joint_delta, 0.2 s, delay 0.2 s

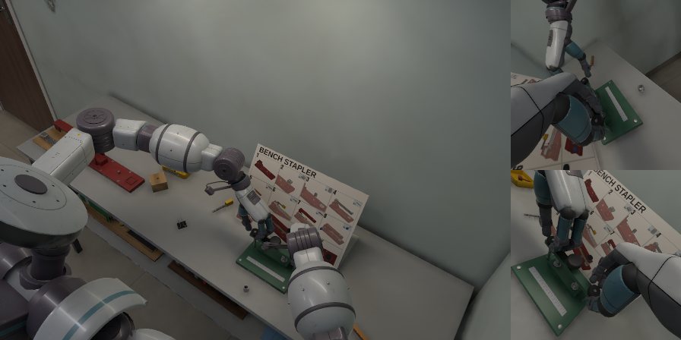R joints 106 77 -82 120 70 -52 25, 668 -331 113, 0 1 -100, 92 39 0, 28, tips 22 33 153, 34 82 155, 9 81 155. L joints 118 22 -94 96 101 -50 -24, 669 -170 113, 1 -1 -100, 4 100 -1, 27, tips 22 -34 153, 34 -82 154, 9 -82 154. Torso joints 393. Base. Camera -37 -653 1250, 58 40 -71, 58 -82 1

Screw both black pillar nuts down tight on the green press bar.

R499500501504489495520488t500506500i500491500m500496500 L497499504496508493482492t500499500i500507500m499502500 B500500500
